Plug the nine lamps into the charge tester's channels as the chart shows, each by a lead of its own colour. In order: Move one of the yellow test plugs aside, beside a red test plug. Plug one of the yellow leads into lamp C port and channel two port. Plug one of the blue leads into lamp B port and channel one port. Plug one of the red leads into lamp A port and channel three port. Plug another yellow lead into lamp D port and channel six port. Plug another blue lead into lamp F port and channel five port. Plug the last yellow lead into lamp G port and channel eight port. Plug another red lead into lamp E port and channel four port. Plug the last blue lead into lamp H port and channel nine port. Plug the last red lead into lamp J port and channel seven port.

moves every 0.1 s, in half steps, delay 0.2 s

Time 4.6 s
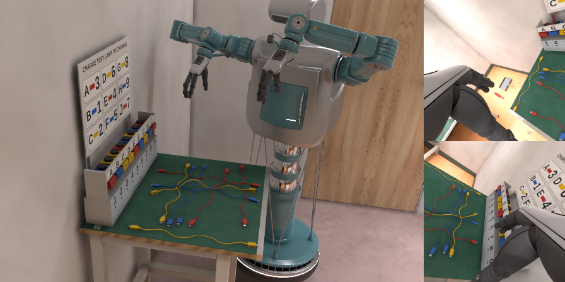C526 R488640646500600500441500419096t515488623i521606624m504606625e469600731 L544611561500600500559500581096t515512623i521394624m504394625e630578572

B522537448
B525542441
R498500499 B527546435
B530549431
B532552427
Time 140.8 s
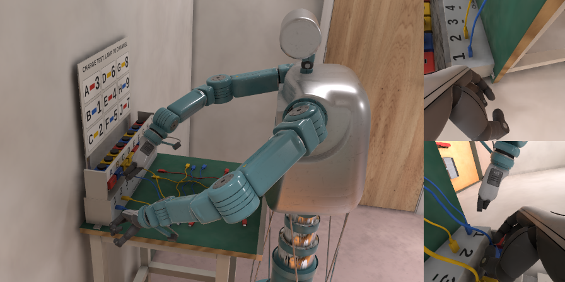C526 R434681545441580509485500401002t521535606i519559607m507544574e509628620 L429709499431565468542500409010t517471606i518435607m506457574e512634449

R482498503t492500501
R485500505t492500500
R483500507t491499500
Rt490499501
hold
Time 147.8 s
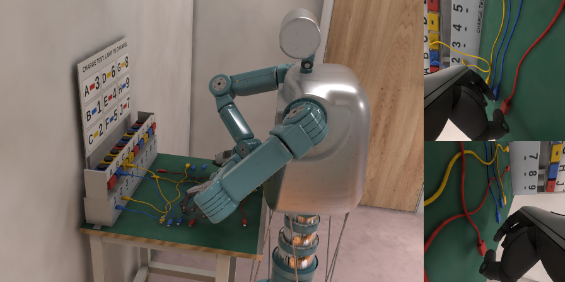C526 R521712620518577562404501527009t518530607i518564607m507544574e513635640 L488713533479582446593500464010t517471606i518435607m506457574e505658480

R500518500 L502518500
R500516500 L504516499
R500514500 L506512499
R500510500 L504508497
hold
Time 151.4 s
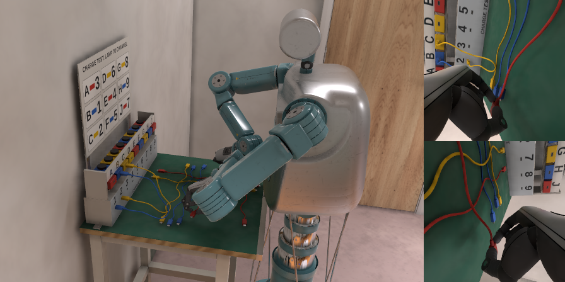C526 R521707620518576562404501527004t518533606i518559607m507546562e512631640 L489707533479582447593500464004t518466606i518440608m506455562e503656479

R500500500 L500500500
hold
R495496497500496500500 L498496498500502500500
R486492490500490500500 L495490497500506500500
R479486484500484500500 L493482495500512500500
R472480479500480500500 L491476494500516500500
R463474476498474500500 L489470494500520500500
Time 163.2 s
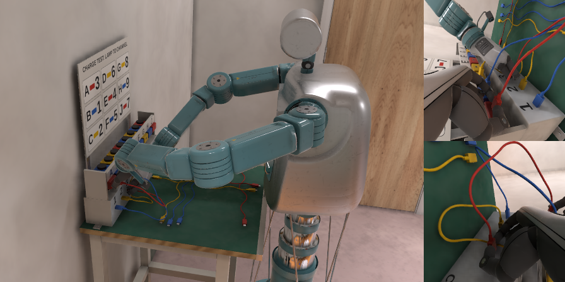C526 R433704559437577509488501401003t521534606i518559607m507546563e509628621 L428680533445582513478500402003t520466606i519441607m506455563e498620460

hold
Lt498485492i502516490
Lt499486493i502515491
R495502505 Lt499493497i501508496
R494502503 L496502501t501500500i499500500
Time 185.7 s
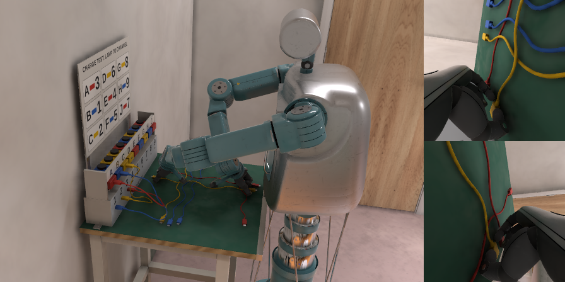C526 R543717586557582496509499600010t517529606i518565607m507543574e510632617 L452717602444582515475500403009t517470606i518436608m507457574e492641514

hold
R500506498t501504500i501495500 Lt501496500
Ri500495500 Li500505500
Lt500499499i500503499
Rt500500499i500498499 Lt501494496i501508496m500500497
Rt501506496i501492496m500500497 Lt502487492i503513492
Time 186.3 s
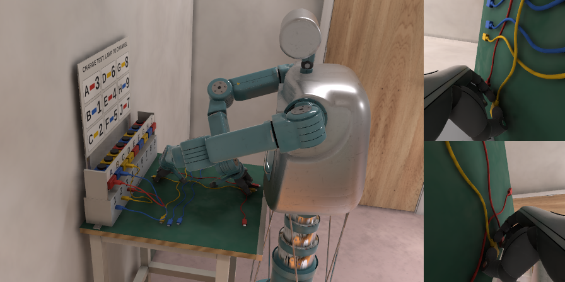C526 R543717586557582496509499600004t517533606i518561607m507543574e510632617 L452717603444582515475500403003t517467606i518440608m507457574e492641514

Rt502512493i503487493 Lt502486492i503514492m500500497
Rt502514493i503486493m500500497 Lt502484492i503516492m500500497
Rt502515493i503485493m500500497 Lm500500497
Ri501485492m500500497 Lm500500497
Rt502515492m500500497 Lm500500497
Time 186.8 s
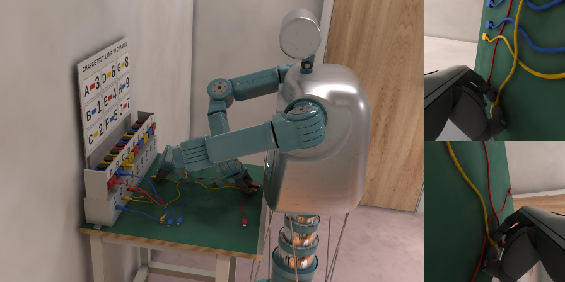C526 R543716586557582496509499600002t518534605i522560606m507543571e510632617 L452717602444582515475500403003t518466606i518441607m507457570e492641514

Ri503484491m500500497
Lm500500497
Ri503484491m500500497
hold
Rm500500497 Lm500499498
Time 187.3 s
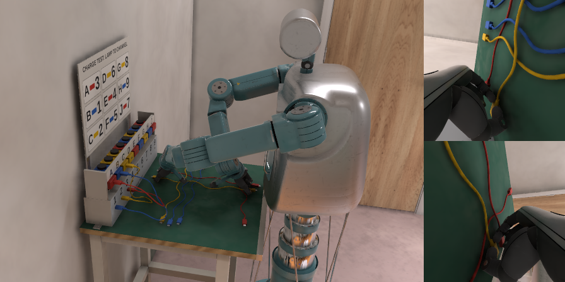C526 R543716586557582496509499600003t518534606i520559607m507544567e510632617 L452717602444582515475500403003t518467606i518441608m507457566e492641514

hold
R498502500 L497502496
R498498500t501516491m500501499 L497496496
R498490500e495480495 L498488498
R500480500t501514492i501486492m500501499e494468489 L500480500t502485492i503514491m500499499
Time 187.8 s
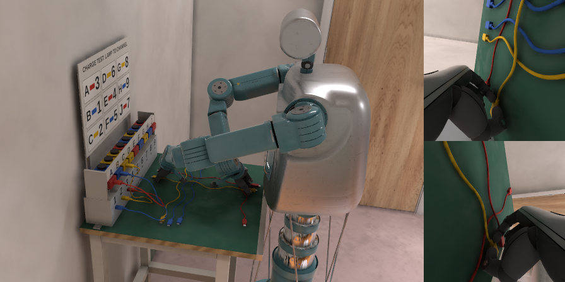C526 R543716586557582496509499600003t518534606i520559607m507544564e509632617 L452717602444582515475500403003t518467606i518441608m507456563e491641513

R502474500t501510495i500490494m500501499e494464491 L500474500t501490494i502510494
R500474498t501506497i500493496e495470495 L500474500t500493496i501507496
R500482500e497482496 L500484500i501507496
Re498492498 L500494500
hold
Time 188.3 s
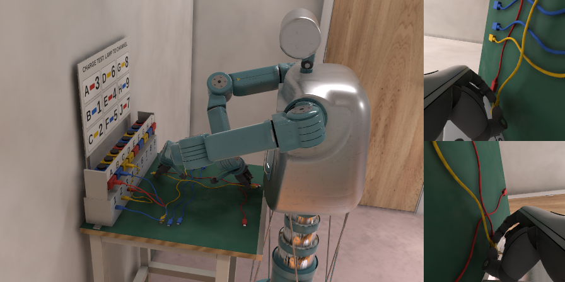C526 R543711586557582495509500600004t517534606i519559608m507545562e508625615 L452711602444582514475500403004t518467606i518441608m507455562e490638511

hold
hold
R491496508500490500500e501506504 L504492497
R483492515502478500500e501510508 L507484495502498500500
R475490521502470500500e501510508 L507478493502496500500
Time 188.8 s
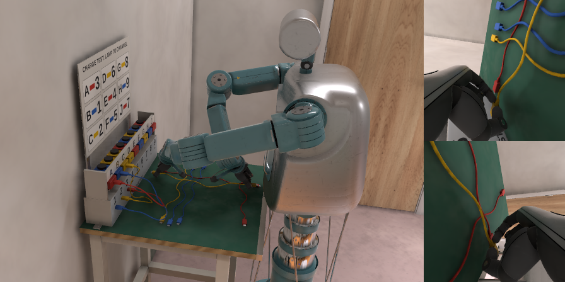C526 R543711586557582496508500600004t517534606i519559608m507545562e508624616 L452711602444582514475500403004t518467606i518441608m507455562e490638511

R474488523502466502500e502508510 L509478492500496500500
R472486525502464502500e503512514 L507474493500496500500
R473486527502462502500e503516518 L509472492500496500500
R471486528502460502500t500508496i500491495e502518522 L508472490500496500500
R471486528502458502500t500510495i501490494e504520522 L510470490500496500500
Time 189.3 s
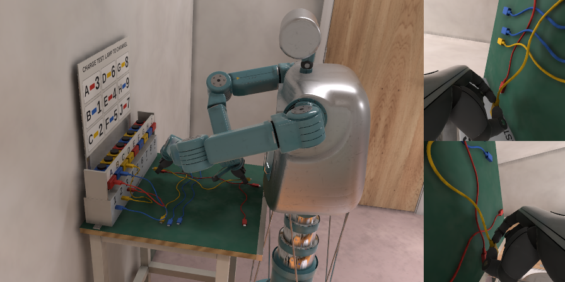C526 R536708592555582513479498598004t517534606i519559608m507545562e508627619 L454705600444582513478501402004t517467606i518441608m507455562e489637505

R471486530504460501500t500508496i501491495e505518526 L510468490500494500500
R471486528504460501500t501510495i503489494e505518526 L510466490
R471488528502460502500t501511494i502488492e502508524 L512466488500496500500
R470488524502460502500t502513493i502486491e499490514 L512464488502494500500
R469488522502460502500t502515492 L510464486502494500500
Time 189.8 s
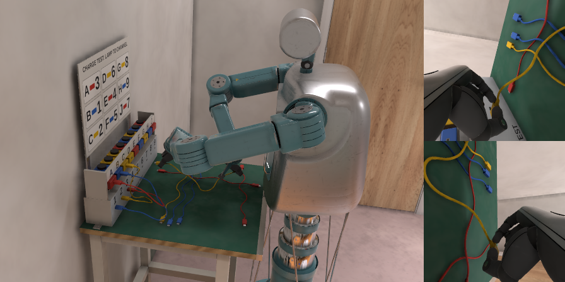C526 R528704601546582534446496584003t516534606i520559608m507545562e509631626 L457696597443582511482501402004t517467606i518441608m507455562e489635500

R467488518502460502500t502514493 L509466484500496500500
R466490516500460500500t502511494i502488492 L507466482500496500500
R464492513500460500500t501510495i501489493 L507466480500496500500
R465494509500460500500t501508496i501491495 L504468477500496500500
R465494507500460502500t501507497 L504468475
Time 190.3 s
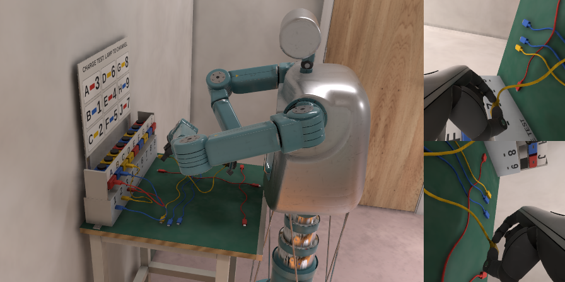C526 R519701606530582549419495559004t516534606i519559608m507545562e508624627 L459687593443581509486502401004t517467606i518441608m507455562e488632494

R467494506500460500500t501506497i502492495 L501472471500498500500
R465494509500460500500t501507497i502491495 L498474470
R465494509500460500500e498460509 L496476468500498500500
R467494508500460500500t501509496i502490494 L494476467
R467492508500460500500t501511495i502488493e503476530 L494480467
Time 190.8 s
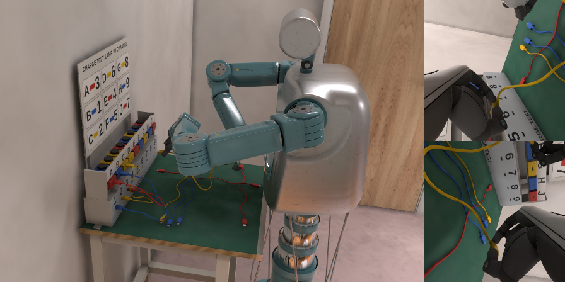C526 R509699609511582556404494526004t516534606i519559608m507545562e507615629 L459679586442581509488502401004t517467606i518441608m507455562e488627486

R465492509500460500500t501512494i502487492e507492551 L491482465
R465494510500460500500t502514493i502486491e512500563 L490486465
R465496510500460500500t502516491i502484489e516504566 L487488464
R465496509498460500500e521500569 L487488464500502500500
R463496507498460500500e525502571 L487490464
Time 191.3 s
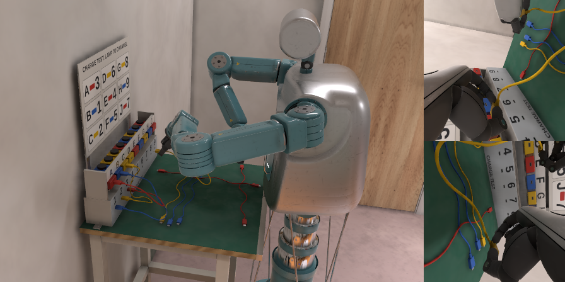C526 R499698611490582557401495490004t515534606i518559608m507545562e510612641 L457675577442581508488502401004t517467606i518441608m507455562e490623478

R458496502498460500500e527500568 L484494466500504498500
R453498497500460500500e528504564 L478498471500504498500
R450500491500460500500e529508558 L474504482500506500500e502482491
R447502487498460500500e530512551 L476512492500506500500
R442502482498460500500e528518544 L478516502500506500500
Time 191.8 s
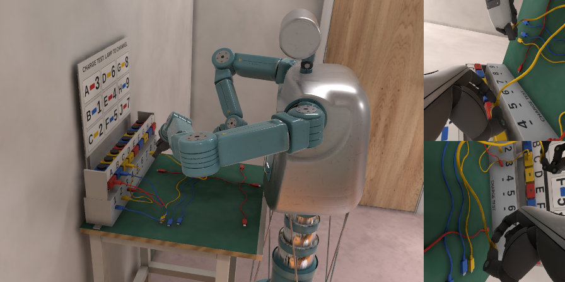C526 R487697611471582549411495455003t516534606i520559608m507545562e516613658 L453673568443582510485502401004t517467606i518441608m507455562e492619472

R439504479498460500500e525520538 L481520510500506500500
R438506475498460500500e519520527 L484518511500506500500
R438506475498460500500e511512514 L486518511500506500500
R436508475498460500500 L485514509
R437510477500460500500 L485512509500504500500
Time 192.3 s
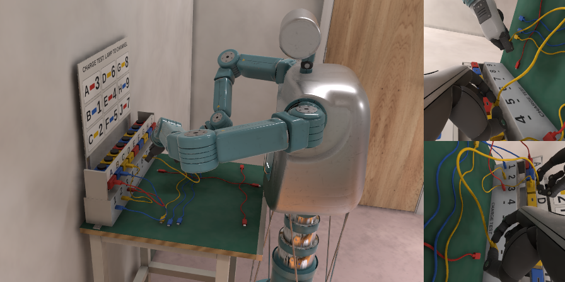C526 R471698605455582535432495427003t515534606i520559608m507545562e521617665 L448677570444582513480502402004t517467606i518441608m507455562e490619475

R439514481500460500500 L487510506
R444518484498462500500 L485506507
R451522487498466498500 L487504505500502500500
R457520490498468498500 L489502504
R465516496500474500500 L488502502
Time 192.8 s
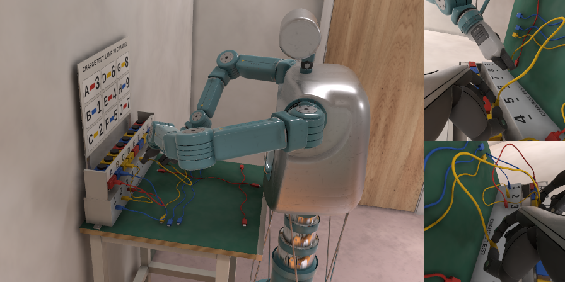C526 R455701600445582518462494408002t515535606i520558607m507545562e519618661 L444680572444582515477502403004t517467606i518441608m507455562e489619479

R470510502500480500500t503514492i501485490 L490502502
R476504504500486500500 L492500501
R481500506498490500500t503510495i501489493
Rt502506497i500492495 L498500500
Rt502505498i500493496
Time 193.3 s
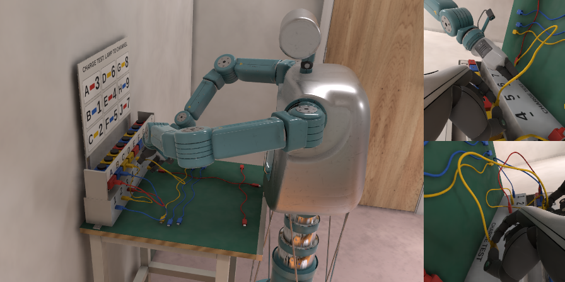C526 R447704599443582507480495402002t515535606i520559607m507545562e517620658 L441680572444582515477502403004t517467606i518441608m507455562e489619480

R500500500500500500500i498494497
Ri500493496
hold
Lt501494497i502508495
hold
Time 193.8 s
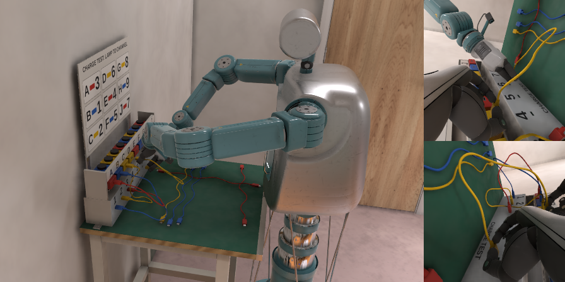C526 R446704599443582505482494402003t516534606i518559607m507545562e517621658 L441680572444582515477502403004t517467606i518441608m507455562e489619480

hold
hold
hold
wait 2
R498500498504500497500 L496498501500498500500
R496498499505500495500 L492498501500496500500
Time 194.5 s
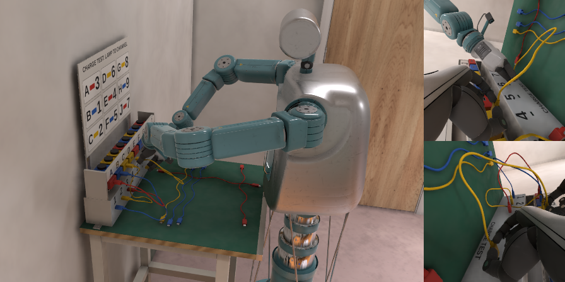C526 R446704599443582505482494402003t516534606i518559607m507545562e517621658 L441680572444582515477502403004t518467606i519441608m507455562e489619480

R494498499506500497500 L492498501500496500500
R494500501 L492500501
R494500503 L494500501
R492500503 L494500501
Rt500506497 L494500501
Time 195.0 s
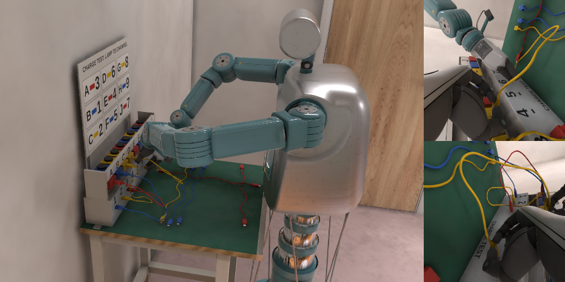C526 R445704599445583508482497402003t516534606i518559607m507545562e515618655 L439680573444582514479502402004t518467606i519441608m507455562e489619481

R494500501t500507496i502492495 L494500501
R494500501t500509495i502491494 L494500499t500493497i501508495
R494500501t500511495i502489494 L494500499t500491496i501510494
R494500501t500512493i502488493 Lt500489495i501511494
Rt501514492i503486492 Lt500487494i502513493
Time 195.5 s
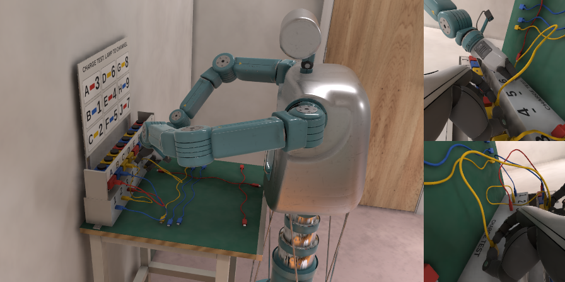C526 R444704599445583508482497402003t516534606i519559606m507545562e515618655 L439680573444582514479502402004t519467606i519441607m507455562e488619482

Rt501515491i503485491 Lt501485493i503514492
Lt501484491i504515490
hold
Li503515490
hold
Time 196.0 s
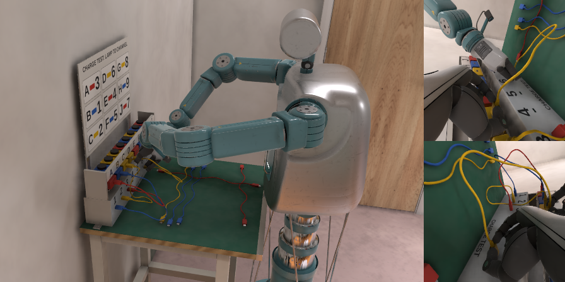C526 R444704599445583508482497402003t516534606i519559607m507545562e515618655 L439680573444582514478502402004t519467607i518441607m507455562e488619482

hold
hold
hold
R494500501498500500500 L496502501
R494502499492502499500 L494502501500498500500
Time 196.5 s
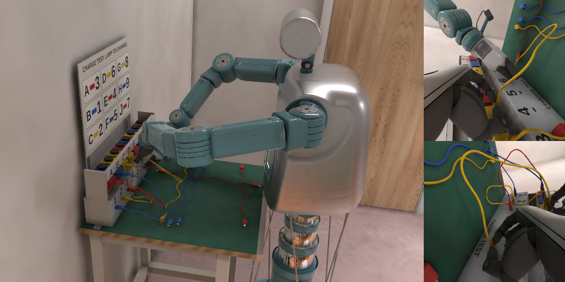C526 R444704599445583508482497402003t516534606i519559607m507545562e515618655 L439680573444582514479502402004t519467606i520441607m507455562e488619482

R492502501486504503500 L494504501
R491502504488504502500 L492504501
R489502504 L490504502502498500500
hold
R486502503 L490502500
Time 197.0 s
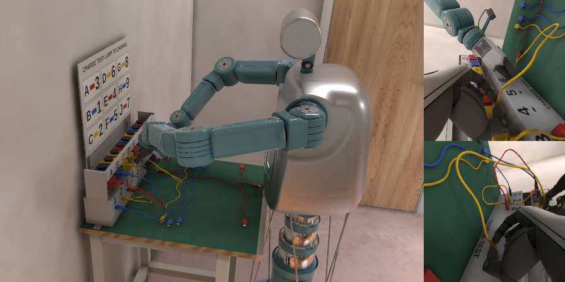C526 R444704599445583503480490403003t516534606i519559607m507545562e517623658 L438680573444582513480502402004t519467606i520441607m507455562e488620482

R486502503 L488502500
R484502503
R484502503 L486502503
R484502501 L487502505
R483500505 L486502501
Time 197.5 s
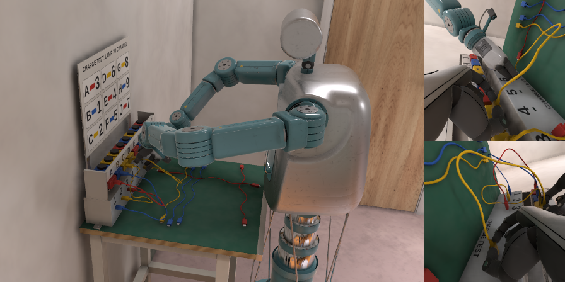C526 R443704599444583503480490403003t517534606i520559607m507545562e517623658 L438680573444582514480503402004t519466606i520441607m507455562e488620482

R483500507 L486502499
R481502506 L484504501
R480502504 L484504503
R481502506 L484502501
R479502508 L484502499
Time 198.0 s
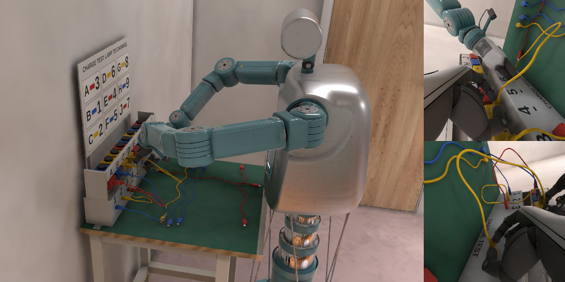C526 R443704599445583503480490403004t517534606i520559607m507545562e517623657 L437680573444581514480503402004t520467606i520441607m507455562e488620483

Rt502516492i502485492 L484502499
R483500505 L484504501
R483500505 Le498494509
L486504501
hold
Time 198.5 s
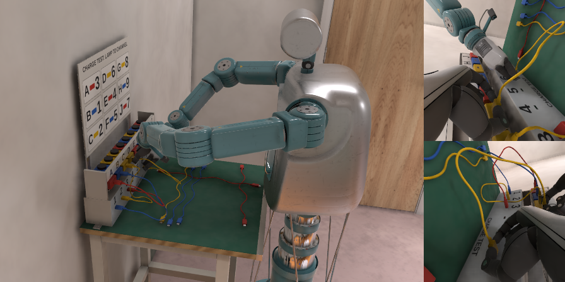C526 R442704599445583503480490403004t519533606i518559608m507545562e517623657 L436680573444581514480503402004t520467606i520441607m507455562e488620483

hold
hold
R489502504t500508496i502492496 L492502499
R492502503t499500500i500499500 L494500499
R494500501t500499500i500501500
R498500500t500498501i499502500
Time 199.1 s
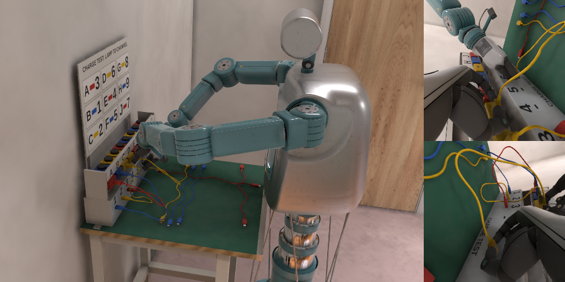C526 R442704599444583503480490403004t519533606i518559608m507545562e517623657 L436680573444581514480503402004t520467606i520441607m507455562e488619483

R504502499498500500500t500497501i500503500
R510502498t500497500i500503500
R514502497 L494502499
R512500498i500502500m500499502
R508500499t499500500m500499506
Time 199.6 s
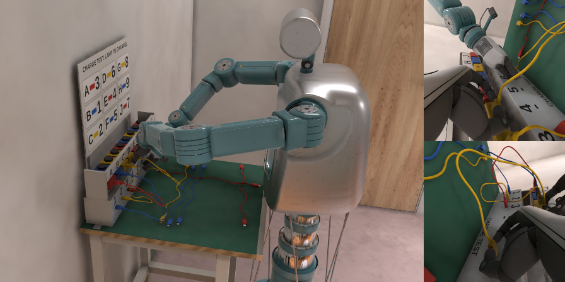C526 R443704599444583502479489403009t519530606i518563608m507545562e518623658 L436680573444582514480503402004t520467606i520441607m507455562e488619483

hold
Rm500500506
Rt499500500m499500506
hold
Rm500499504
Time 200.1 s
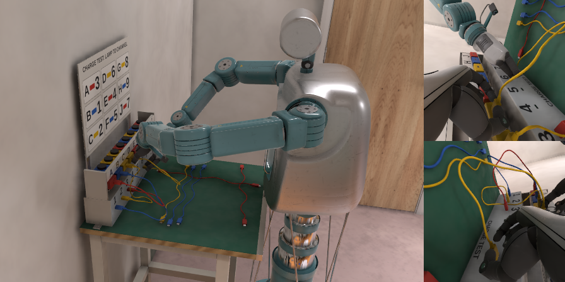C526 R444704599444583502479489403010t518530606i518564608m507544569e518623659 L436680573444581514480503402004t520467606i520441607m507455562e488619483

R498502500m500500502
hold
R498502498
hold
R498502500
hold
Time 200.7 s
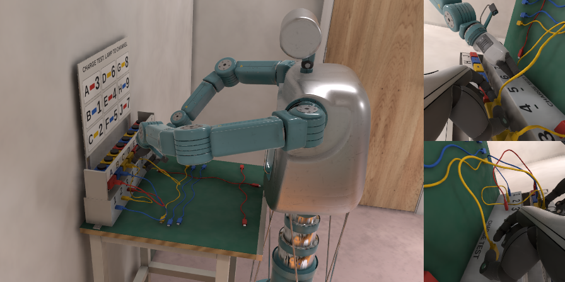C526 R444704599444583502479489403009t518530606i518564608m506544574e518623659 L436680573444581514480503402004t520467606i520441607m507455562e488619483

hold
R500502498508500501500
R502504498514500501500
R503504495517498503500
R504506497514498501500
R502504498508500501500
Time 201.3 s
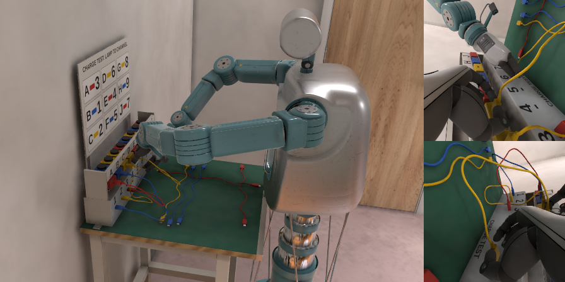C526 R444705599443582509480496402009t518530606i518564608m506544574e516620656 L436680573444581514480503402004t520467606i520441607m507455562e488619483

hold
hold
Rt500503500i500497500
Rt500502499i500498499
Rt501507498i501493497m500500498
Rt500503500i500497500m500500501
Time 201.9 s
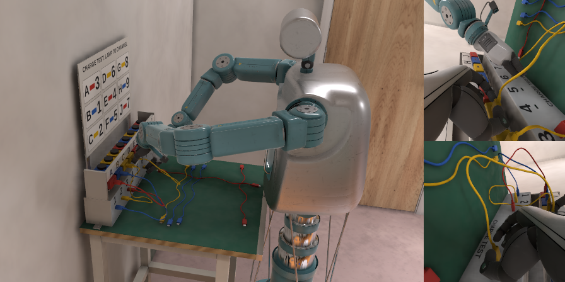C526 R445705599443581512480500402007t518531606i518563608m506544574e515618654 L436680573444581514480503402004t520467606i520441607m507455562e488619483

Rt500503499i500496499m500500499
Rt500508496i501492496m500500497
Rt501511494i502489493
Ri502490495m500500497
Rt500507497i501493497m500500497
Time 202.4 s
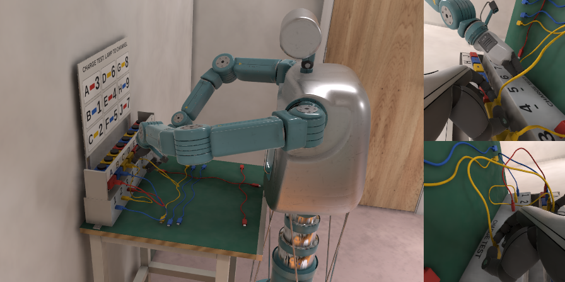C526 R445705599443581512480500402001t518535605i519558606m506544571e515618654 L436680573444581514480503402004t520467606i520441607m507455562e488619483

Rt500505498i501495499m500500497
Rm500500497
Rt500503498i501497499m500500497
Rt500503499m500500497
R496500501t500502500i500498500m500501498
